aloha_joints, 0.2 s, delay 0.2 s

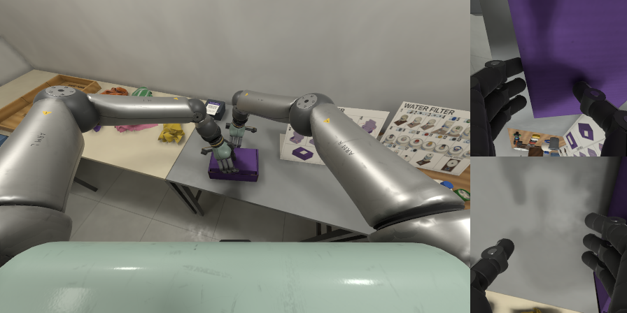R joints 84 -5 -124 42 -49 15 -30, 693 6 884, 18 13 -98, -98 5 -17, 74, tips 0 -47 145, 23 45 147, 0 45 147, -23 44 147. L joints 87 26 -110 93 -50 11 -28, 501 12 934, -12 -39 -91, 99 -13 -7, 50, tips 0 35 145, 23 -32 147, 0 -32 147, -23 -31 147. Torso joints 837. Base. Head 0 56. Camera 128 1 1552, 56 0 -83, 0 -100 0
[1.517, 0.453, -1.914, 1.630, -0.876, 0.193, -0.493, 0.39, 0.000, 0.035, 0.145, 0.023, -0.032, 0.147, 0.000, -0.032, 0.147, -0.023, -0.031, 0.147, 1.466, -0.087, -2.157, 0.732, -0.864, 0.262, -0.528, 0.58, 0.000, -0.047, 0.145, 0.023, 0.045, 0.147, 0.000, 0.045, 0.147, -0.023, 0.044, 0.147, 0.837, 0.000, 0.000, 0.000, 0.003, 0.976]

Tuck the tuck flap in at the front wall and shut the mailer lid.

[1.520, 0.294, -1.963, 1.451, -1.009, 0.324, -0.491, 0.37, 0.000, 0.033, 0.145, 0.023, -0.031, 0.146, 0.000, -0.031, 0.147, -0.023, -0.032, 0.146, 1.468, -0.084, -2.155, 0.741, -0.863, 0.255, -0.526, 0.59, 0.000, -0.047, 0.146, 0.023, 0.045, 0.147, 0.000, 0.045, 0.147, -0.023, 0.046, 0.147, 0.837, 0.000, 0.000, 0.000, 0.002, 0.976]
